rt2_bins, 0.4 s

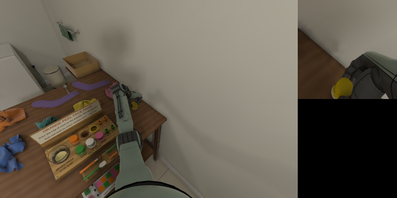R 814 112 82, 0 0 -100, 75 -67 0, 40, tips 19 25 148, 31 85 150, 8 84 150, -14 52 68. Base. Head 0 44. Camera 112 0 814, 72 0 -70, 0 -100 0

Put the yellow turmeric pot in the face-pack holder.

0 117 143 145 128 128 142 200 128 128 128 128 128 128 128 128 128 128 128 128 128 128 128 128 128
